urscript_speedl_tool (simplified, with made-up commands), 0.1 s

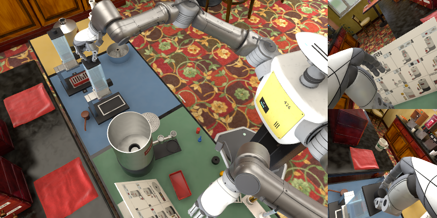R -300 684 671, -1 100 0, -98 0 19, 7, tips 16 36 134, 17 69 135, 7 49 68, -11 46 60. L 122 742 125, 0 100 0, 73 0 69, 72, tips 11 -7 134, 25 -95 135, 7 -95 135, -11 -43 71. Base. Camera 1076, 0 85 53, 100 0 0

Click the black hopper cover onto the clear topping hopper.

right: speedl(in_tool([-0.005, 0.002, 0.026, 0.00, 0.00, 0.00]), a=5)
right: rq_move(255)
right: set_thumb([0.000, 0.000, 0.000])
right: set_index([0.000, 0.000, 0.000])
right: set_middle([0.000, 0.000, 0.000])
right: set_ring([0.000, 0.000, 0.000])
left: speedl(in_tool([0.000, 0.000, 0.000, 0.00, 0.00, 0.00]), a=5)
left: rq_move(78)
left: set_thumb([0.000, 0.000, 0.000])
left: set_index([0.000, 0.000, 0.000])
left: set_middle([0.000, 0.000, 0.000])
left: set_ring([0.000, 0.000, 0.000])
set_base([0.000, 0.000, 0.00])
